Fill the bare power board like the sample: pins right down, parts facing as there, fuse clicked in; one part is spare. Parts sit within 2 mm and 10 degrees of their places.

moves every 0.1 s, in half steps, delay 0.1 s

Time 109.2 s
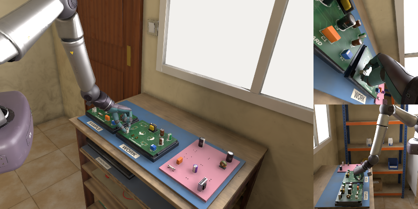C527 R473636457537587468568498573003t515534624i516560625m507545563r490543556l478541551e428506427

R498498498t501506498i500494498
Rt499500500i500500501r500499500
R498496498t500498500i500502500
Rt500496500i500504500
Rt501493500i500506499m500500502r500499502l500499501
Rm500501504r500499504l500499504
Rt500497500i499503500m500500505l500499503
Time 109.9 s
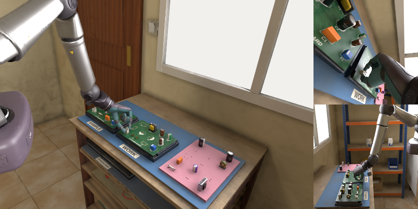C527 R473636457537587468568498573011t515529624i516565625m507545564r490541557l478541552e428505427

Rm499498508r500499506l501499505
Rm500497505l501499504
Rm500499504r500500504l501499504
Rm500500502r500500502
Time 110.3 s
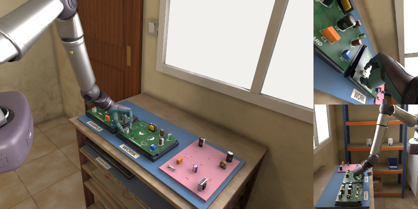C527 R473636457537587468568498573013t515527624i515567626m506543571r490540564l479539558e428505427

R498496498r500500502
R498480498m500501502l500500501
R498460498
R501432496
